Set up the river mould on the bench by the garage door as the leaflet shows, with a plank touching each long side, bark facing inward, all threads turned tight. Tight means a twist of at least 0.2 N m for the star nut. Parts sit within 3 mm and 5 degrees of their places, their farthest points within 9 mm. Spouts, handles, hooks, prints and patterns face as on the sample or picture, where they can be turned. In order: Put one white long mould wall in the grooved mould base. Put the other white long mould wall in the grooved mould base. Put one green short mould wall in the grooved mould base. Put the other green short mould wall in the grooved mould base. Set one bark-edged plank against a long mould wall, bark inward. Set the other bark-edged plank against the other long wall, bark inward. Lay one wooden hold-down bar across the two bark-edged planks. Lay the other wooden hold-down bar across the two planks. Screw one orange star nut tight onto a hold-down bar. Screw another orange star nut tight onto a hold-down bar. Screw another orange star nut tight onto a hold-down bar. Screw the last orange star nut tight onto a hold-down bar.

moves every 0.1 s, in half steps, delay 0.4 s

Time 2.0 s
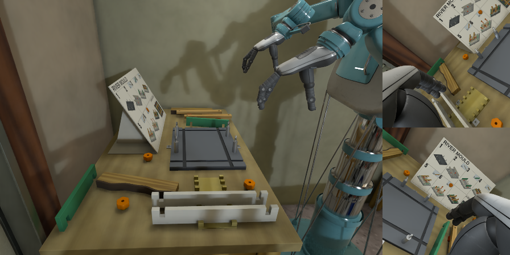C525 R567526457500600500401500515096t515488623i521606624m504606625e606483526 L558534373500600500599500485096t515512623i521394624m504394625e629529335

hold
R500504500e504518498 L500506500
R500518500e509552494 L500518500e500516497
R500534500e510584490 L500534500e496530495
R500548500e512600487 L500546500e498542493
R498556499e515602486 L500556500e503544492
R500554500e512592487 L500554500e504544495
R500548500500500500500e510582487 L500548500e500544497
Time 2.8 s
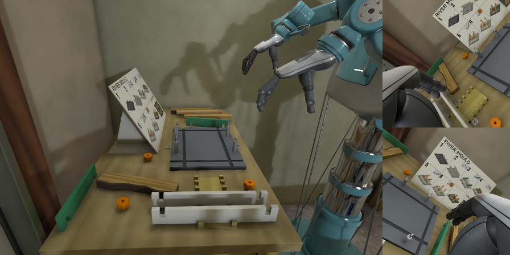C525 R567530457500600500401500515096t515488623i521606624m504606625e607493525 L559538373500600500599500485096t515512623i521394624m504394625e629532335

R500544500e507576488 L500542500e497542498
R500542500e505574486 L500542500e495542496
R500542500e507578483 L500542500e496542495
R501538498e508580479 L500538500e494540495
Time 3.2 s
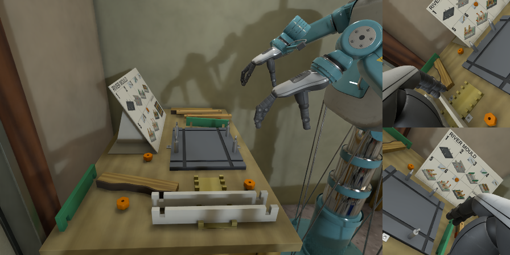C525 R567541457500600500401500515096t515488623i521606624m504606625e610513522 L559549373500600500599500485096t515512623i521394624m504394625e630542333

R501528498e505576476 L500528500e486538495
Re507554478 Le488522496
hold
hold
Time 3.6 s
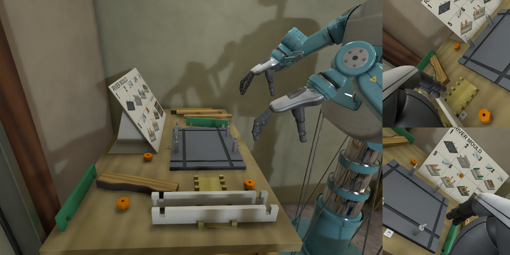C525 R567550457500600499401500515096t515488623i521606624m504606625e612529519 L559557373500600500599500485096t515512623i521394624m504394625e629551333

hold
L500502500
hold
B502501504
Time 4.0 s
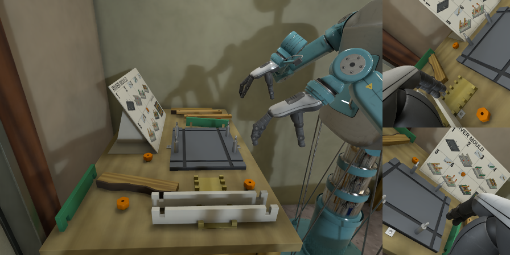C525 R567551457500600500401500515096t515488623i521606624m504606625e612536516 L558559373500600500599500485096t515512623i521394624m504394625e627553332

B509503514
B520506530
B530509545
B537512557
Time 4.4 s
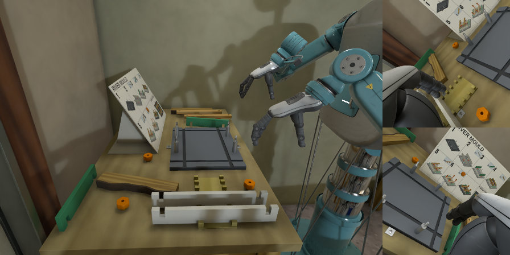C525 R567552457500600500401500514096t515488623i521606624m504606625e612536516 L559559373500600500599500486096t515512623i521394624m504394625e627553332

B542514565
B544516569
B545516570
B543515567
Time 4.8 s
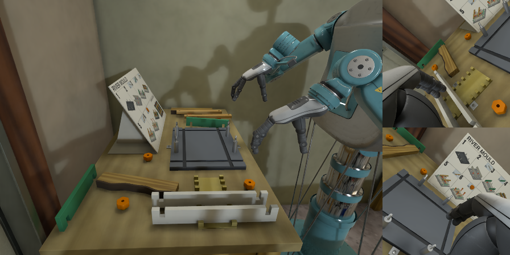C525 R552552442500600500400500502096t515488623i521606624m504606625e589536506 L553559358500600500600500498096t515512623i521394624m504394625e627553326

B538513560
B531511549
B523508536
B513504521
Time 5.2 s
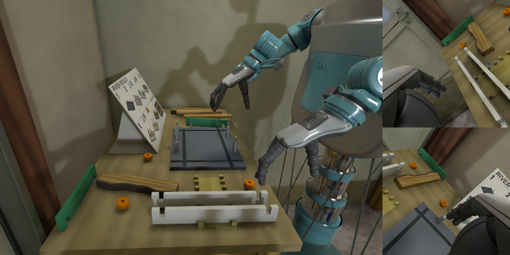C525 R530552414500600500402500481096t515488623i521606624m504606625e553536484 L549559332500600500598500519096t515512623i521394624m504394625e628553316

hold
hold
hold
hold
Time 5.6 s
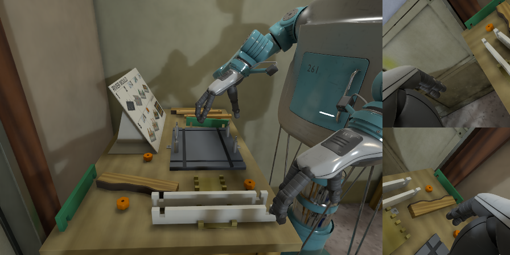C525 R521552396501600500405501470096t515488623i521606624m504606625e536536469 L550559316500600500595500530096t515512623i521394624m504394625e630553310

hold
hold
hold
R499506492500494500500t500504501i500496501m500496500
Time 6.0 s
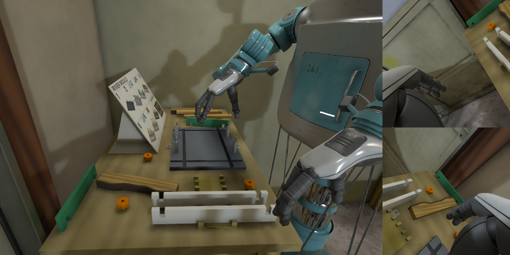C525 R521552396500600500405500470096t515488623i521606624m504606625e536536469 L550559317500600500595500530096t515512623i521394624m504394625e630553310

R497512480500486500500t500510501i500490501m500490500
R497522463500472500500t500511501i500488501m500488500
R498532446500460500500t500513500i500488500m500488500
R496540432500450500500t500512500i500489500m500488500
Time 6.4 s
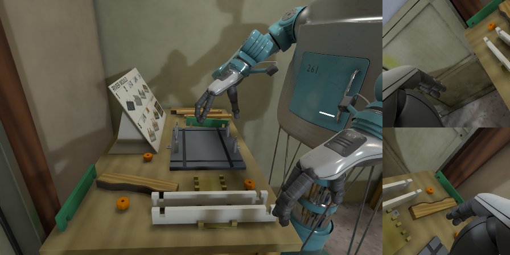C525 R521552396500600500405500468096t515489623i521605625m504606625e536536469 L550559317500600500595500530096t515512623i521394624m504394625e630553310

R493544425500444500500t500512500i500489500m500488500
R493546422498440499500t500513500i500489500m500488500
R494546421497440500500t500512500i500489500m500488500
R495548422497440500500t500510500i500488500m500488500
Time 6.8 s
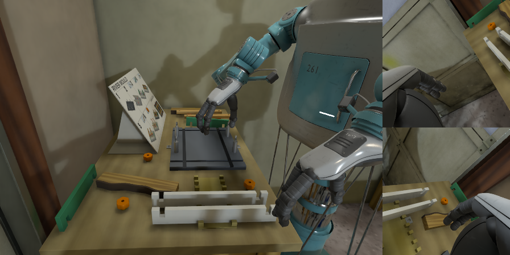C525 R521558385500600501417501445070t515504624i521589626m504590625e536536467 L550559317500600500595500530096t515512623i521394624m504394625e630553310

R494546421497440500500t500509500i500489500m500489500
R493546422498440499500t500508500i500494500m500495500
R493546422500440500500t500503500i500497500m500496500
R494542428497446500500i500499500m500499500
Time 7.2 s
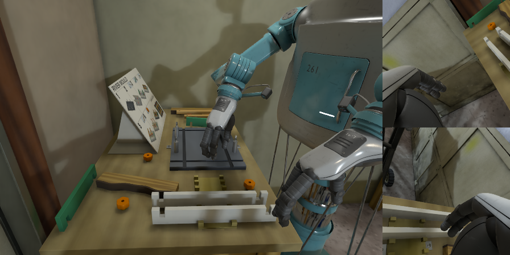C525 R519568369500600501447501415042t515518624i521575626m504575625e534534461 L550559317500600500595500530096t515512623i521394624m504394625e630553310

R495536436497452500500t500505499i500495499m500496499
R496526455497466500500t500502500i500499500m500499500
R499516472499478502500t500501500
R500506487
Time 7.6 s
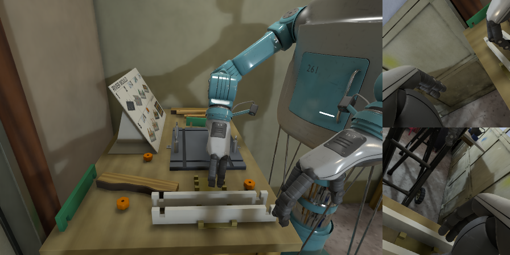C525 R518578353500600501486501401029t515524625i521568626m504569625e533531447 L550559317500600500595500530096t515512623i521394624m504394625e630553310

Ri500501500
hold
hold
R500502500
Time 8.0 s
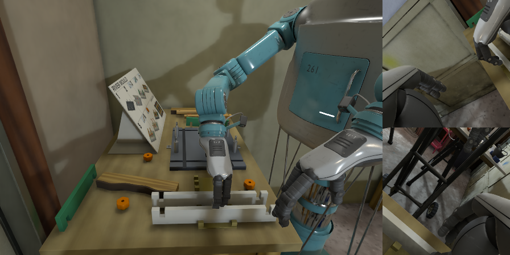C525 R517581346500600500505500400026t515526624i521567626m504567625e535528438 L550559317500600500595500530096t515512623i521394624m504394625e630553310

hold
R500504500
R500512500
R498522499501498498500
R497532500
R496538499
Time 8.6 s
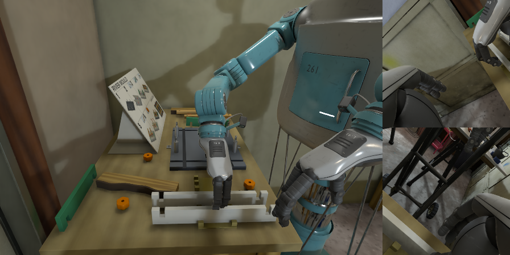C525 R517582346500600500504500400026t515526624i521568625m504567625e535529438 L550559317500600500595500530096t515512623i521394624m504394625e630553310

R498540499
R500534500t500505500i500495500m500495500
R499526502
R500516500t500505500i500494500m500495500
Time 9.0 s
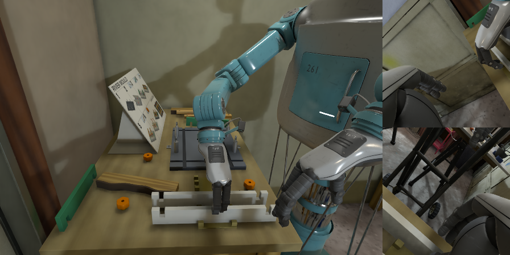C525 R517587347500600500505500400027t515526624i521568625m504567625e537530437 L550559317500600500595500530096t515512623i521394624m504394625e630553310

Rt500504500i500494500m500495500
Rt500504500i500494500m500495500
Rt500504500i500494500m500495500
Rt500504500i500494500m500495500
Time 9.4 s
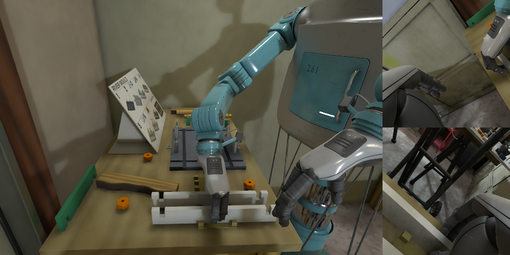C525 R516593346500600500505500400018t515530624i521563626m504563625e539532435 L550559317500600500595500530096t515512623i521394624m504394625e630553310

Rt499500500i500499500m500494500
Rt500504499i500496499m500499499
Rt501511497i499492497m500498498
R499502502t502518494i499488495m500496497
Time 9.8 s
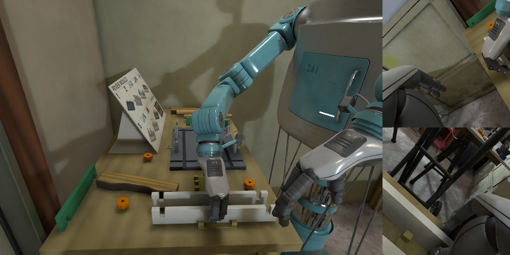C525 R517594346500600500505500400009t515533625i521558626m504558626e539532435 L550559317500600500595500530096t515512623i521394624m504394625e630553310

Rt502519493i499487495m500494497
R500496500t502519493i499486495m500493497
R500490500
R500476500i499486494
R500462500e482484511
R500458500
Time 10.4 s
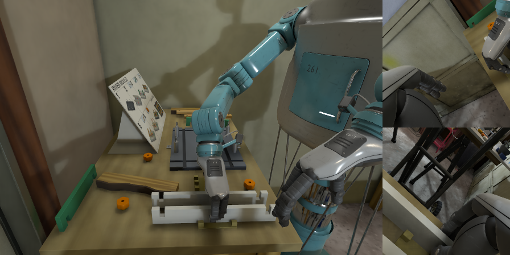C525 R517594346500600500505500400006t515535624i521556626m504557625e539532435 L550559317500600500595500530096t515512623i521394624m504394625e630553310

R500468500
R500482500
hold
hold
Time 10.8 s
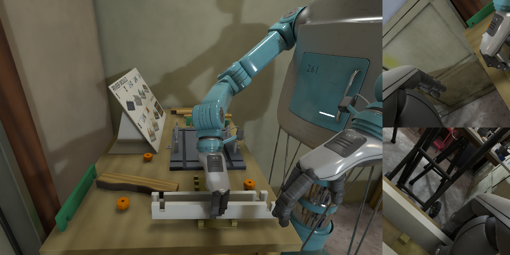C525 R517588346500600500505500400006t515535624i521555626m504556625e536530437 L550559317500600500595500530096t515512623i521394624m504394625e630553310

hold
R498490506500504500500
R497478518497508500500
R490462537496518499500
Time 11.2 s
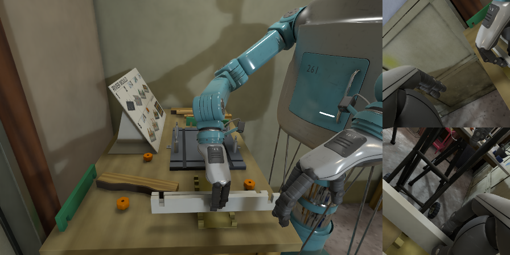C525 R517585346500600500505500400006t515535624i521555626m504556625e535529437 L550559317500600500595500530096t515512623i521394624m504394625e630553310

R486454556496526499500
R481454576493536500500
R480464587492542501500
R480474595490546503500
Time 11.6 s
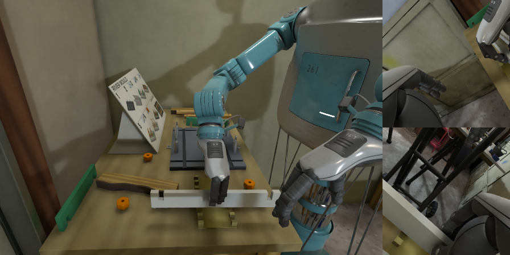C525 R516581350500600499499499400006t515535624i521555626m504556625e533529444 L550559317500600500595500530096t515512623i521394624m504394625e630553310

R480478595490546503500
R480482595490546503500
R478482593492546504500
R478484593492546504500
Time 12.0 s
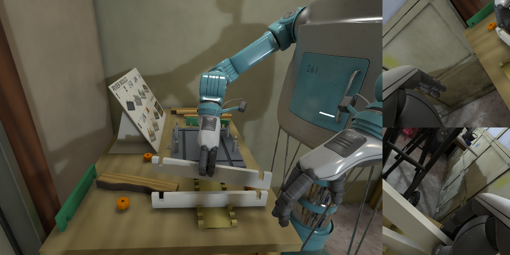C525 R511573368498600493470493405006t515535624i521555626m504556625e533532465 L550559317500600500595500530096t515512623i521394624m504394625e630553310

R478484593492546504500
R480484595494546505500
R479486592495546506500
R479490592495546506500
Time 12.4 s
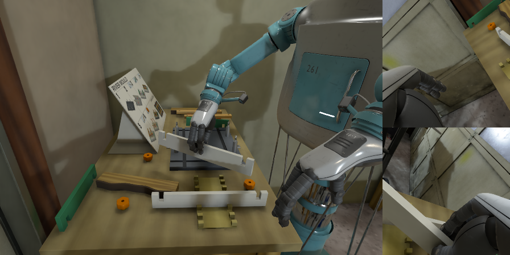C525 R507569387492599488441485421006t515535624i521555626m504556625e539535484 L550559317500600500595500530096t515512623i521394624m504394625e630553310

R479496592496546509500e536492556
R478498593496546509500
R479502592497546508500
R480520587498544509500
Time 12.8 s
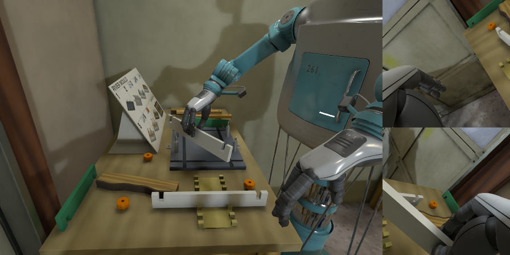C525 R502567407483598487419479446006t515535624i521555626m504556625e547536497 L550559317500600500595500530096t515512623i521394624m504394625e630553310

R482538581498540509500
R484562568500534507500
R489576552501526506500
R493574532500516503500e522518497
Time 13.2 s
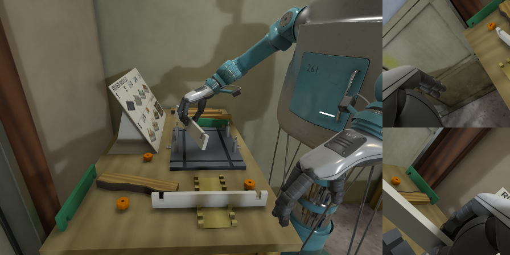C525 R498568427473596492407472475006t515535624i521555626m504556625e555534507 L550559317500600500595500530096t515512623i521394624m504394625e630553310

R497562518502510501500e514514495
R497544508
R500532503500502500500
R500516500
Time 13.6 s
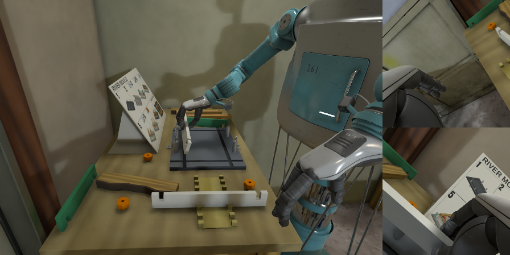C525 R495582438469595497405468494006t515535624i521555626m504556625e562538509 L550559317500600500595500530096t515512623i521394624m504394625e630553310

hold
hold
hold
R500504500
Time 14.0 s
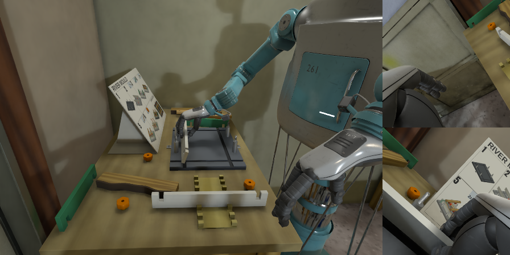C525 R495589439468595498405468496006t515535624i521555626m504556625e564540508 L550559317500600500595500530096t515512623i521394624m504394625e630553310

R500510503
R506510502
R509506502
R510504500500500497500
R504502501499500494500
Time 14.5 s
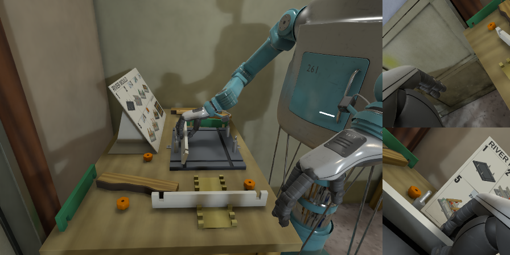C525 R494590440468595498405468496006t515535624i521555626m504556625e564540508 L550559317500600500595500530096t515512623i521394624m504394625e630553310

R497500500501500488500
R493502500501500481500
R490502500502500477500
R490502500502500474500
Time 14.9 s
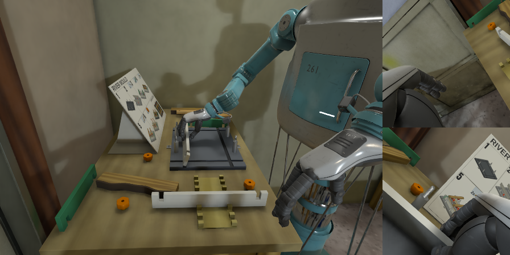C525 R496591440470595498405470496006t515535624i521555626m504556625e565540508 L550559317500600500595500530096t515512623i521394624m504394625e630553310

R490500500502500474500t501519493
R491500498501500476500
R493502500500500483500
R496502499500500490500
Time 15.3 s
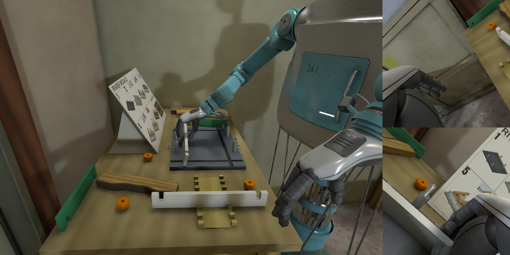C525 R495592440485599499401485496006t515535624i521555626m504556625e560539507 L550559317500600500595500530096t515512623i521394624m504394625e630553310

hold
hold
R500500500t501514495i499490496m501495498 L495504506500508500500t500498501i500502501m500503500
R500498500t500505499i500497499m500498500 L488508513500516500500t500492501i500508501m500508500
